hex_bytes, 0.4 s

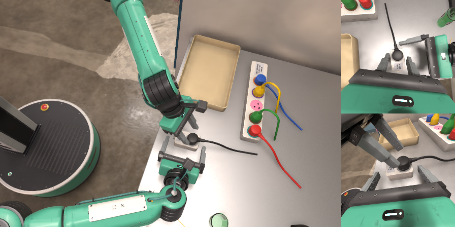R 78 742 220, 23 44 87, 96 1 -27, 110. L 89 696 245, 44 86 -26, -51 0 -86, 48. Camera 779, 4 91 41, 100 -4 0

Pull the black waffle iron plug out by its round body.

7DC80494A80A8038065D17D77FC93E8008008008F3
